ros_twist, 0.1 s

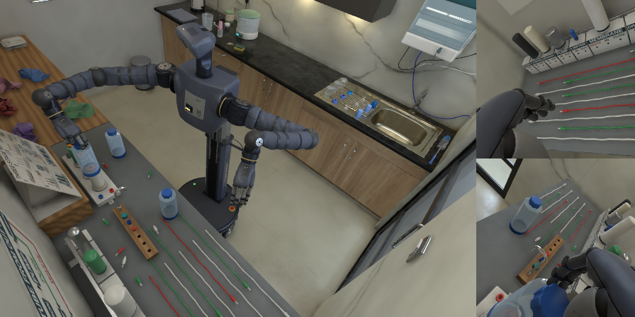R 576 -265 1194, 1 0 -100, 0 100 0, 40, tips 15 17 124, 24 72 125, 6 73 125, -10 43 56, -22 42 51. L 359 429 1211, 0 0 -100, -94 -34 0, 96, tips 15 12 123, 21 -106 124, 4 -106 125, -13 -107 122, -28 -104 102. Base. Camera 915 702 2079, -60 -31 -74, -56 82 11

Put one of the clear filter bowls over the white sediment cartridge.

right_twist: {linear: {x: 0.003, y: 0.004, z: -0.081}, angular: {x: -0.04, y: 0.06, z: 0.62}}
right_gripper: {position: 0.025}
right_thumb: {thumb_x: 0.000, thumb_y: 0.000, thumb_z: 0.000}
right_index: {index_x: 0.000, index_y: 0.000, index_z: 0.000}
right_middle: {middle_x: 0.000, middle_y: 0.000, middle_z: 0.000}
right_ring: {ring_x: 0.000, ring_y: 0.000, ring_z: 0.000}
right_little: {little_x: 0.000, little_y: 0.000, little_z: 0.000}
left_twist: {linear: {x: 0.000, y: 0.000, z: 0.000}, angular: {x: 0.00, y: 0.00, z: 0.00}}
left_gripper: {position: 0.096}
left_thumb: {thumb_x: 0.000, thumb_y: 0.000, thumb_z: 0.000}
left_index: {index_x: 0.000, index_y: 0.000, index_z: 0.000}
left_middle: {middle_x: 0.000, middle_y: 0.000, middle_z: 0.000}
left_ring: {ring_x: 0.000, ring_y: 0.000, ring_z: 0.000}
left_little: {little_x: 0.000, little_y: 0.000, little_z: 0.000}
cmd_vel: {linear: {x: 0.000, y: 0.000}, angular: {z: 0.00}}
